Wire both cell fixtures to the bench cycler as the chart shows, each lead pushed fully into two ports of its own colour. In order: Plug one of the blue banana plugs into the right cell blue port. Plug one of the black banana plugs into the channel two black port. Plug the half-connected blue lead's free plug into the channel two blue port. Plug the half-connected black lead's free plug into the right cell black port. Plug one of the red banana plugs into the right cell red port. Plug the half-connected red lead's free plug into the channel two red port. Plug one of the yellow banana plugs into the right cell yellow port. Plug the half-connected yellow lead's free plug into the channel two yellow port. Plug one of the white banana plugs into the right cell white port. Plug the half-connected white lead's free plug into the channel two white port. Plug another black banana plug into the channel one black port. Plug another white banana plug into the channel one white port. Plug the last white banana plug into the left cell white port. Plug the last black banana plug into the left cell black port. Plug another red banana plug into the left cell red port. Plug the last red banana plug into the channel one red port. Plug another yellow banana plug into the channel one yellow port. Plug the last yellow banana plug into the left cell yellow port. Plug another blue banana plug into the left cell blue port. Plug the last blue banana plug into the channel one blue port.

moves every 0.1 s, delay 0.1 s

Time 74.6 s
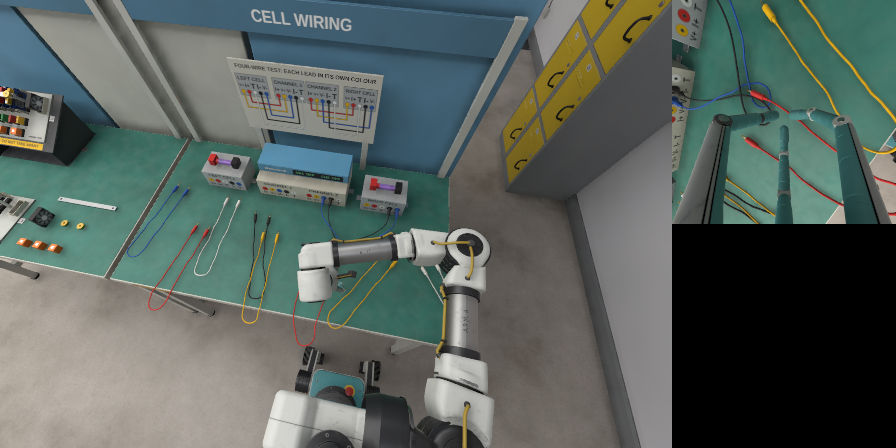C562 R495733325514591540470542415019t500485699i514508699m486508699e571655312

hold
hold
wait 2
R499508499
R499517500
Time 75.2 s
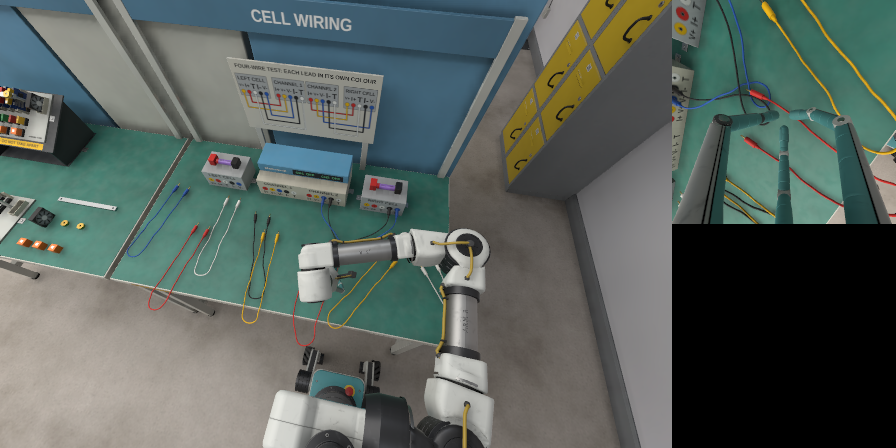C562 R495733326514591540470542415019t500485699i514508699m486508699e571655312

R499523500
R499522500
R498519499
R499515499
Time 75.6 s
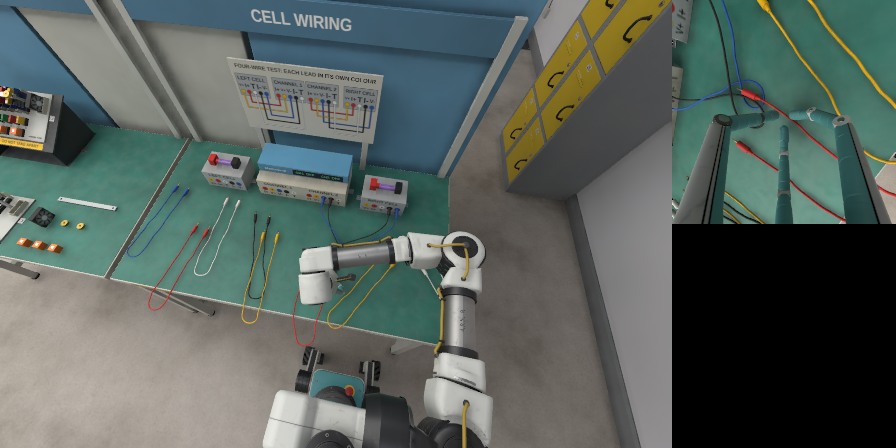C562 R495741326514591540470542414019t500485699i514508699m486508699e571659312

R499509500
hold
Ri500501501
R500502500i500502501m500502501
